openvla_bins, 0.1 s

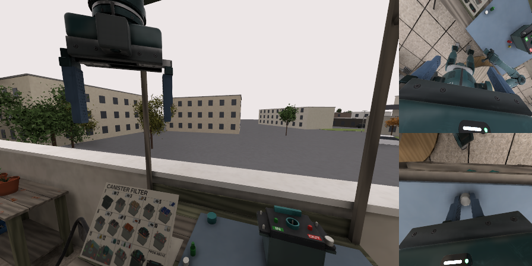R 152 545 282, 0 99 14, -100 0 5, 22. L -113 -29 208, 0 99 14, 96 -4 29, 110. Base. Camera 607, 0 -99 -14

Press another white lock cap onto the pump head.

128 128 128 128 128 128 0 128 128 128 128 128 128 255 128 128 128
